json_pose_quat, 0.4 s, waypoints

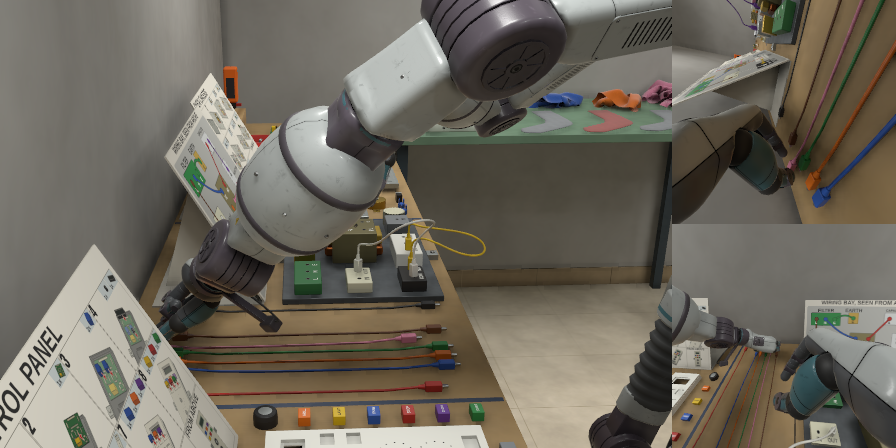R 573 -24 213, 9 52 -85, 98 -18 0, 11, tips 22 36 153, 23 81 155, 9 54 93. L 878 73 29, 71 -6 -70, 7 100 -1, 11, tips 21 -36 153, 23 -80 155, 9 -54 93. Base. Camera 658 1147 582, -4 -94 -34, -100 5 0
{"right": {"position": [0.573, -0.024, 0.213], "rotation": [0.177, -0.738, -0.616, -0.212], "gripper": 0.011, "thumb": [0.022, 0.036, 0.153], "index": [0.023, 0.081, 0.155], "middle": [0.009, 0.054, 0.093]}, "left": {"position": [0.878, 0.073, 0.029], "rotation": [0.385, 0.032, 0.922, -0.018], "gripper": 0.011, "thumb": [0.021, -0.036, 0.153], "index": [0.023, -0.080, 0.155], "middle": [0.009, -0.054, 0.093]}, "base": [0.000, 0.000, 0.000]}

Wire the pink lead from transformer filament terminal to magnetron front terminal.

{"right": {"position": [0.573, -0.024, 0.214], "rotation": [0.177, -0.737, -0.616, -0.212], "index": [0.023, 0.080, 0.155]}, "left": {"position": [0.881, 0.073, 0.014], "rotation": [0.386, 0.033, 0.922, -0.016], "thumb": [0.022, -0.036, 0.153], "index": [0.023, -0.081, 0.156], "middle": [0.009, -0.054, 0.092]}}
